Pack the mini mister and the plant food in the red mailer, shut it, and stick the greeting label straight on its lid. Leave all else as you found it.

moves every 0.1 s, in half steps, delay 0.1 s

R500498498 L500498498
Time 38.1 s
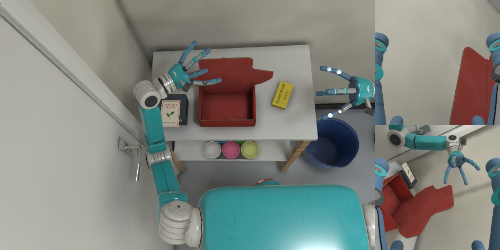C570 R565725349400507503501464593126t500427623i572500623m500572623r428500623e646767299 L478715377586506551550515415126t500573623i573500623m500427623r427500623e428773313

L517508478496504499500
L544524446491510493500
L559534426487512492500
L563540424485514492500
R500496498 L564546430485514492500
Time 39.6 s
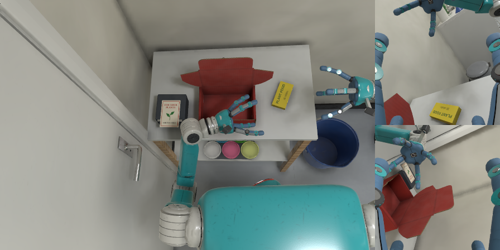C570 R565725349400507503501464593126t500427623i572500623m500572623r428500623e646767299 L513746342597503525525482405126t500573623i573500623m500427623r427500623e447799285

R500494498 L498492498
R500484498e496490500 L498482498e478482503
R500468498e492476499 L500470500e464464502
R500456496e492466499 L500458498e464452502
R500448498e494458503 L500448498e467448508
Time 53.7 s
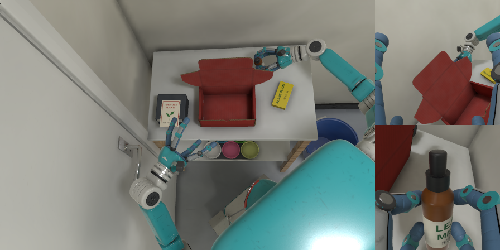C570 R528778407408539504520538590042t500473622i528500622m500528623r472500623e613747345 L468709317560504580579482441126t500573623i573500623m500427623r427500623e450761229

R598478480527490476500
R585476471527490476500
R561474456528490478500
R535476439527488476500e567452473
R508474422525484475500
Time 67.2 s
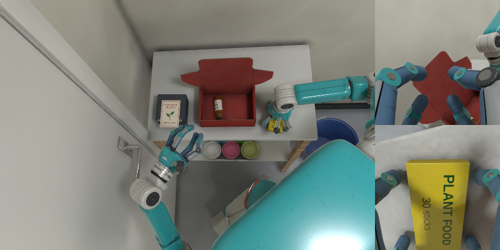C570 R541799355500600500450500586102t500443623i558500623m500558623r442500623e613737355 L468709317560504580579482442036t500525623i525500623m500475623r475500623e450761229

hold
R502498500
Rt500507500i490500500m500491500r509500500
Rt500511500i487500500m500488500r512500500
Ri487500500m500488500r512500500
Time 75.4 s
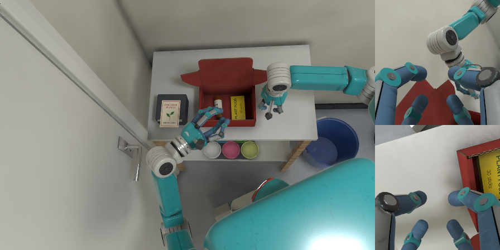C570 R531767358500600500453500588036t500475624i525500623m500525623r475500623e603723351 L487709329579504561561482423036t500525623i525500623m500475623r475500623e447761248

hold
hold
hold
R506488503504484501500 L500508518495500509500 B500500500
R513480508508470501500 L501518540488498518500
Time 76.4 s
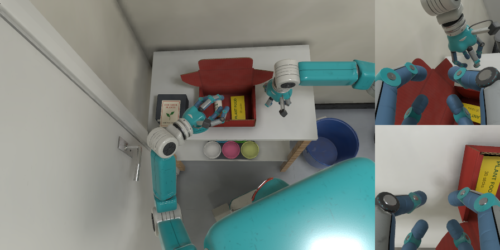C570 R535761362496600508425491565036t500475624i525500623m500525623r475500623e608718353 L487716342575528560566485426036t500525623i525500623m500475623r475500623e440754259

R516478512508466503500 L502522546485498522500
R515476510510464503500 L501520544487498522500
R515476510510464503500 L501520544486498520500
R515478510508464501500 L497520545486498520500
R516478512508464501500 L493518543487498522500
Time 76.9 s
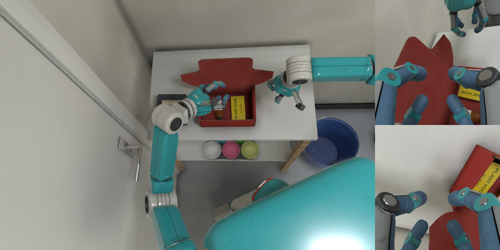C570 R539756365489598514408485536036t500475624i525500623m500525623r475500623e616713353 L488723355566550555569488429036t500525623i525500623m500475623r475500623e437744271

R516476512508464503500 L487514538488500520500
R515476510508464503500 L478510535488500520500
R513478508510466503500 L466506530488498518500
R509476509510466501500 L455504528488498518500
R507474509512464501500 L447502525490500515500
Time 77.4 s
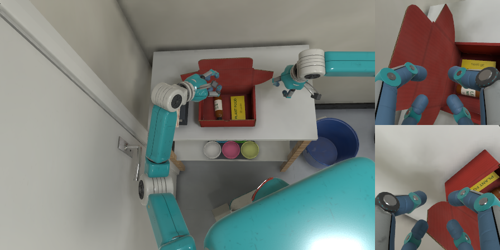C570 R543750369482597518402481502036t500475624i525500623m500525623r475500623e623707352 L481728366555568549571492430036t500525623i525500623m500475623r475500623e436732281

R503474510512464501500 L442500521490500515500
R499474508512466499500 L436498518490498515500
R495472509514466498500 L434498518490498515500
R489474511514466498500 L436502522490500515500
R484478514514466500500 L447510525490500515500
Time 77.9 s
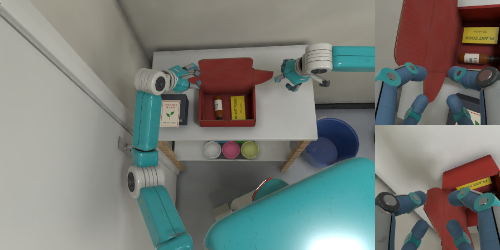C570 R542744372475594522407484467036t500475624i525500623m500525623r475500623e627702352 L464729372544580541572496431036t500525623i525500623m500475623r475500623e431721286

R475490525514466498500 L457518529490500515500
R460502537516466498500 L466526532490498515500
R448512551518466498500 L479538539490498515500
R444520555516470498500 L489542540490500515500
R466514534510482499500 L495526525493500511500
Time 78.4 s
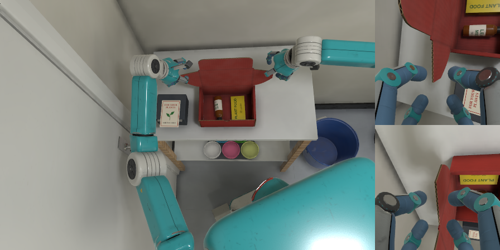C570 R532744382469591527422492438036t500475624i525500623m500525623r475500623e620702355 L454738381532589533573499431036t500525623i525500623m500475623r475500623e434709293

R489502509 L499506506
hold
hold
R502498498500500500500
hold
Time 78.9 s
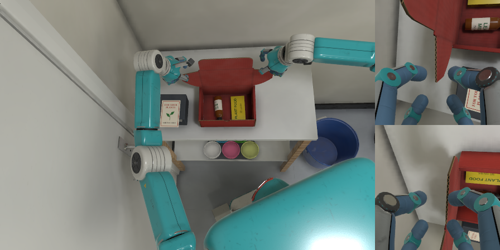C570 R529745385468591528426494433036t500475624i525500623m500525623r475500623e616703356 L454740384529591531573500431036t500525623i525500623m500475623r475500623e438705296

hold
R503498496 L501494496
hold
hold
hold
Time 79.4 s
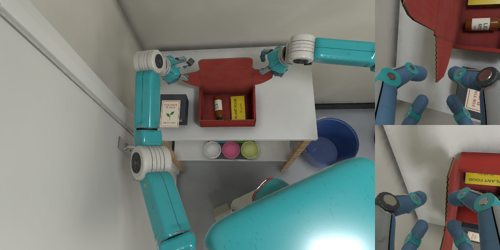C570 R529746385468591528426494433036t500475624i525500623m500525623r475500623e617704356 L454740383529591531573500431036t500525623i525500623m500475623r475500623e438706296

R493512495 L515510506
R489526491500502500500 L526522515500502500500
R491532491 L524530515
R495532495t500506499i496500500m500496500r504500500 L515534510
R496530497i495500500m500495500r505500500 L508538503
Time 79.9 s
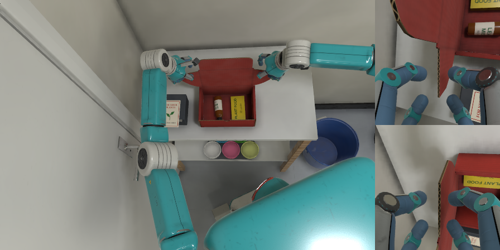C570 R527752384468591528425494434036t500475624i525500623m500525623r475500623e615706355 L458746386529591530572500431036t500525623i525500623m500475623r475500623e443705298

R498528496t500506500i495500500m500495500r505500500 L504536498t500495500i496500500m500505500r505500500
R500524498t500505500i495500500m500494500r505500500 L500530498i495500500m500506500
R502518498t500505500i495500500m500494500r505500500 L500522498t500494500i495500500r505500500
R502508498t500505500i495500500m500494500r505500500 L502512498t500494500i495500500m500506500r506500500
R502500498500502500500t500505500i495500500m500494500r505500500 L501502496500498500500t500495500i495500500m500506500r506500500
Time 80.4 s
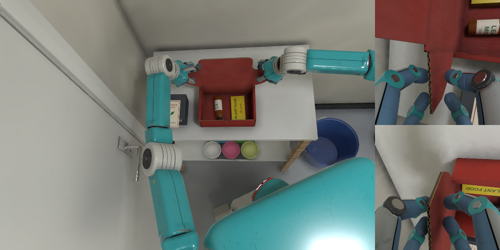C570 R527759384468591528425494434019t500484623i518500623m500517624r482500623e614710354 L458755387529591531572500431026t500519623i520500623m500480623r480500623e446707298

R499498492497514504500t500505500i494500500m500494500r505500500 L501496492496486497500t500494500i495500500m500506500r506500500
R496498484491528509500t500505500i494500500m500494500r505500500 L502496486491474491500t500494500i495500500m500506500r506500500
R496496480487534510500i494500500r506500500 L504496483489468489500t500494500i495500500m500507500r506500500
R496496482487534512500t500504497i494500496m500493495r506500496 L504498481489466489500i495500500m500501499r506500500
R496498484489534511500t500510494i488500492m500486491r512500492 L504498481491466489500t500499500i494500500
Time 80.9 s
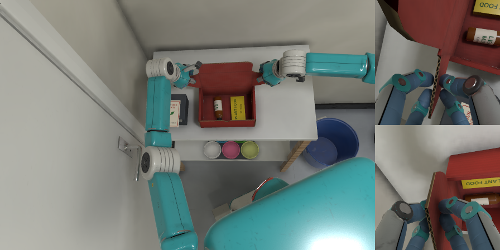C570 R526759381469591528415486449009t500489624i511500624m500511624r488500624e614713354 L459755385529591530582492444012t500511624i514500623m500486624r487500624e444711296

R496498482489534511500t500512492i487500490m500483489r513500491 L504498481490466487500t500495497i493500497m500511495r507500496
R494496481489534511500t500512492m500482488 L506498483488466487500t500491494i488500492m500519490r513500491
R492496483489534509500t500513493i489500493m500481488r512500493 L510498483491466489500t500488493i485500490m500523488r515500490
R490496485489534511500t500512493 L514498482491466489500t500488493m500521488r514500491
R486496484491534511500 L514496482490466487500i487500491m500521488r514500491
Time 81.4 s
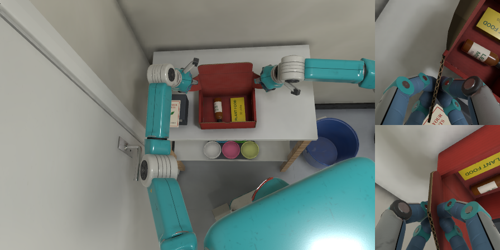C570 R524759377469591528405473483006t500490622i507500620m500510622r492500621e613717352 L460755380529591531595478477006t500508622i508500621m500489623r494500621e441718292

R486498482491534511500 L516498484490466487500m500520488
R486498484492534513500 L518498486491466489500
R484498484492532513500 L520498485492466487500
R482498484492532513500 L522498485492466487500
R480498484492534513500 L522500485492468487500
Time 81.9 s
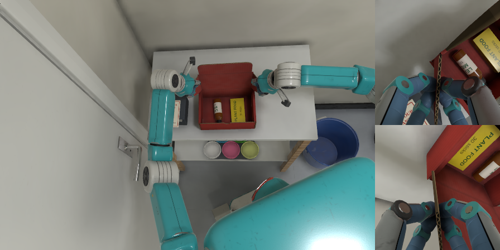C570 R521759373469590530409463517004t500491622i507500620m500509622r492500621e609723351 L463755376529590533593466512004t500508622i509500621m500491623r493500621e441724289

R478500485492534513500 L525500487494468487500t500489493i487500492m500517489r515500490
R478502485494532515500 L527502487494468485500e506526485
R478504483494530515500 L528504484496468484500
R476506483496532515500 L528506484496470484500
R476508483498532516500 L530508484498470482500
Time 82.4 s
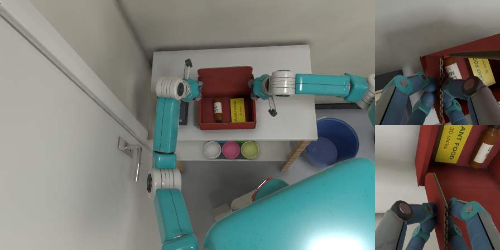C570 R517760370470589535424455548003t500492621i509500621m500509622r491500620e604729348 L466756372528588538579457543004t500508622i509500620m500491622r492500622e442731285

R477512479502528516500i486500491 L530512480504472481500t500488493i485500492m500518489r517500489
R479518474508524515500e483528480 L529518476508476483500
R482526472517514510500 L523526475517488488500
R486530471525504505500 L519532473523498493500
R490534471528496501500 L515536474528504497500
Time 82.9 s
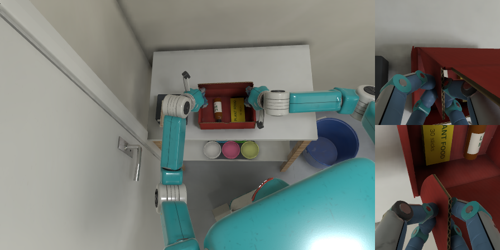C570 R514764365471581550443443559002t500493621i509500622m500508622r488500622e600737343 L469760367528581552561443555003t500508622i512500622m500491622r491500623e445744275

R495534472530492496500 L511536476530508500500
R497534474532490494500 L509536477532512502500
R497534476530488494500t500508495i485500490m500484490r517500490 L507534479531512502500i482500490
R496522484518490496500 L508522487518510502500t500495496i488500493m500511492r511500492
R495510491 Lt500505499i499500498m500498498r498500498
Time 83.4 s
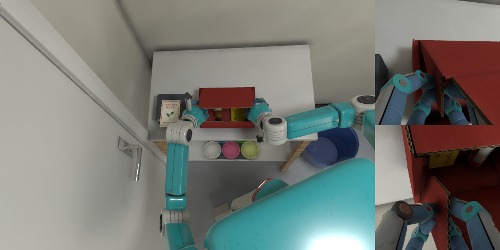C570 R514772359471566569439431540002t500493621i509500622m500508621r488500622e600743338 L469768361529564572564432535003t500507622i512500622m500491622r491500623e446757256

R493504495500494500500 Lt500512501i508500501m500489501r489500501
Lt500514501i509500501m500488501r487500501
R495504495 Lt500513502i508500501m500488502r488500501
Lt500510502m500494501r494500501
Lt500507501m500498500r499500500
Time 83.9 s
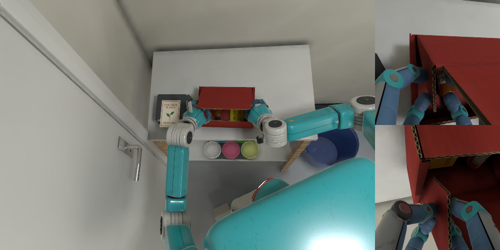C570 R514772359471565570439431538002t500493621i509500622m500508622r488500622e600743338 L470769361530563571565432533028t500520623i523500623m500479623r479500623e446758255

Lt500502500m500501500
Rt500508496i484500490m499485491 Lt500493498i491500497m500509497r508500497
Lt500487495i484500493m500515493r515500493
L504496501t500486494i479500490m500519490r518500491
Ri484500489m499485490 Lt500492496i484500492m500512494r511500494
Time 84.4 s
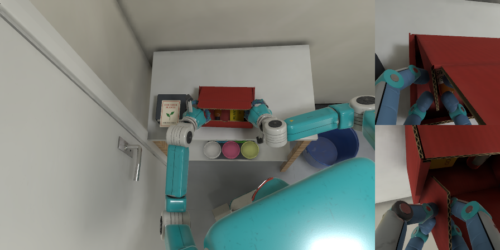C570 R514773359471565570439431538002t500493621i509500622m500508622r488500622e600743338 L470769361530564571565432533014t500515620i518500621m500488619r488500619e446758255

Rm499485490 Lt500500501i493500497m500502500r502500499
Rm499485491r518500490 Lt500511505i506500503m500487506r489500505
Rm499485491 L502496500t500514505i510500504m500482506r484500506
Rm498485491 L487498490i512500504m500483505r482500505
Rt500507496m498485491 L471498475t500508502i509500503m500493502r492500502e475502475
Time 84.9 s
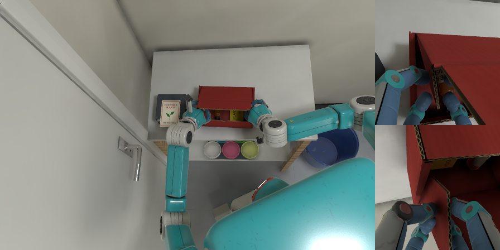C570 R514773359470565570439431538002t500493621i509500622m500508622r488500622e600743338 L469770360531564571565432534028t500520622i521500623m500479623r479500623e446758255

Ri483500489m498485491r519500489 L475486447t500504501i505500501m500499500r499500500
Rm498485491 L494470422502500502500t500501500i498500499m500502499r503500499
Rm498485491r517500490 L524456418505496505500t500493497i488500495m500509496r510500496
Ri482500488m498485491r518500489 L549448425507494509500t500496500i495500499m500503500r504500500
Rm498484491 L560442432509494511500t500495498i492500497m500507497r507500497
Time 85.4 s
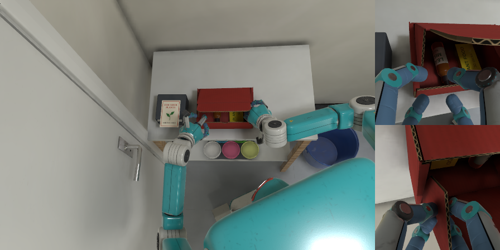C570 R513773359470565570438431538002t500493621i509500622m500508622r490500622e600743338 L469763344528562573566433533029t500522622i521500622m500479622r479500622e443761242

Rm498484491 L561440442509496511500t500492497i488500495m500512495r512500495e530512482
Rm498484490 L559438469509494511500t500501501i502500501m500498501r498500501e528504513
Rm498484490 L553434502509494511500
Rm498484490 L551430534510494513500
Rm498484490 L545432551510492513500e549480583
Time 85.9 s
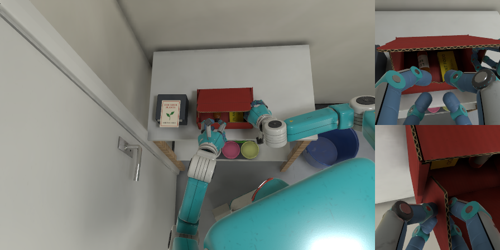C570 R513773359470565570438431538002t500492621i509500622m500508622r490500622e600743338 L484746336517558580571437531026t500520623i519500622m500480622r480500623e452764242

Rm498484490 L529456535507496507500e539486552
Rm498484490 L511484511
Ri482501487m498484490 L498496500
Rm498485490
Ri482501488m498485490r516501490 L500500500
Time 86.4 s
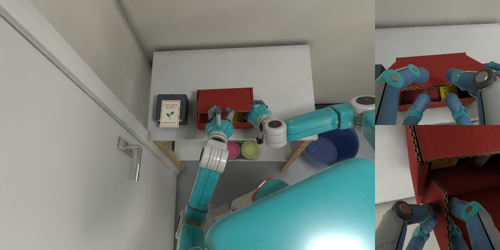C570 R513773359470565570438431538002t500493621i509500622m500508622r490500622e600743338 L488738342512555582573439530030t500521623i522500623m500478623r478500623e459761254

Ri483501488m498485490r517501489 L502508502502496498500
Ri483501488m498485490r517501489 L503518506501494496500t500495500i496500500m500504500r504500500
Ri483501488m498485491r516501490 L503518510500498496500i495500500m500505500r505500500
Ri483501488m498485491r517501489 L501514512500500498500t500495500i495500500r505500500
Ri483501488m498485491r517501489 L501506510t500497498i496500498m500504498r505500498
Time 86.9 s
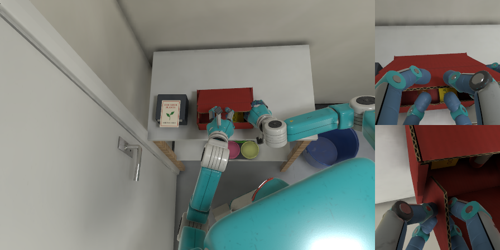C570 R513773359470565570438431538003t500493621i509500622m500509622r490500622e600743338 L489742344512555583571437531022t500517623i519500623m500481623r481500623e461762252

Ri483501488m498485491r517501489 Lt500491496i487500494m500513494r513500494
Ri483501488m498485491r517501489 Lt500500501i499500500m500501500r501500500
Ri483501488m498485491r517501489 L500498498t500499502i500500502m500500502r501500502
Ri483501488m498485491r518501489 Lt500499502i501500503m500494503r500500503
Ri483501488m498485491r518501489 Lt500495500i498500501r503500501
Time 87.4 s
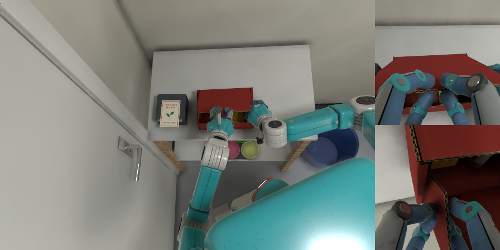C570 R513773359470565570438431538003t500493621i509500622m500509622r490500622e600743338 L489743344512554583571437531014t500514623i514500623m500486622r487500623e461762252

Ri483501488m498485491r517501489 Lt500494500i495500500r505500500
Rt499506497i483501488m498485491r517501489 Lt500495500i495500500m500498500r506500500
Ri482501488m498485491r518501489 Lt500500499i495500500r501500500
Ri482501488m498485491r518501489 Li495500500r500500499
Ri482501488m498485491r518501489 Lt500500499i494500500
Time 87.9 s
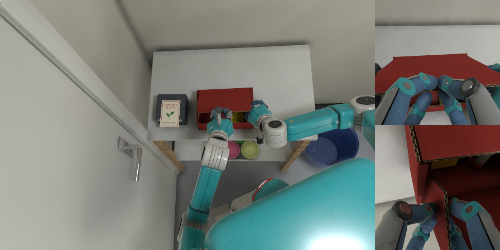C570 R513773359470565570438431538003t500493621i509500622m500509622r490500622e600743338 L489743344512554583571437531014t500509624i509500624m500482623r489500625e461762251

Ri482501488m498485491r517501489 Lt500490496i489500494m500511495r515500493
Ri482501488m498485491r517501489 Lt500482490i478500483m500523487r527500483
Ri482501487m498485491r518501488 Lt500477485i471500474m500529480r534500475
Ri482501487m498485491r518501488 Lt500479485m500522485r533500474
Ri482501487m498485491r518501488
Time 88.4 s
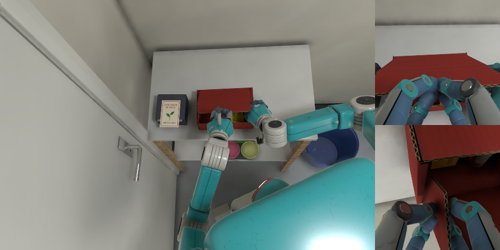C570 R513773359470565570438431538003t500493621i509500622m500509622r490500622e600743338 L489743344512555583571437532004t500506622i506500623m500489620r491500624e461762251

Ri482501487m498485491r518501488 Li472500476
Ri482501487m498485491r518501488
Ri482501487m498485491r518501488
Ri482501487m498485491r518501488
Ri482501487m498485491r518501488 L500494500
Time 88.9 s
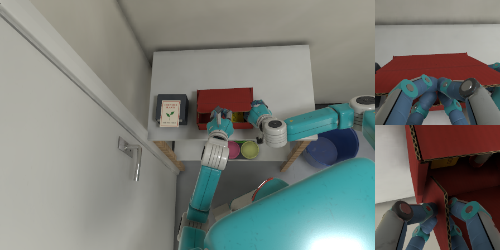C570 R513773359470565570438431538003t500493621i509500622m500509622r490500622e600743338 L489743344512555583571437532004t500506622i506500623m500489620r491500624e461762252

Ri482501487m498485491r518501488
Ri482501487m498485491r518501488 L500494500
Ri482501487m498485491r518501488
Ri482501487m498485491r518501488 Li473501477
Ri482501487m498485491r518501488
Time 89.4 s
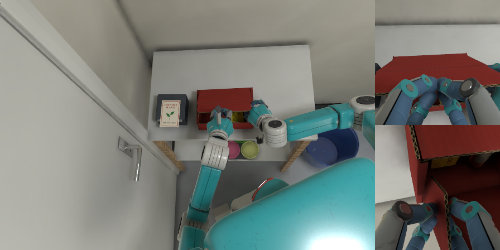C570 R513772359470565570438431538003t500493621i509500622m500509622r490500622e600743338 L489743345512555583571437532004t500506622i506500623m500489620r491500624e461762252

Rt500503499i490501494m499492496r509501495
Rt500500501i499500500m500499500r501500500
Rt500498500i501500500m500501500r498500500
Rt500497500i503500500m500503500r497500500 Lt500479485i473501477m501521486r533501473
Rt500496500i504500500m500504500r496500500
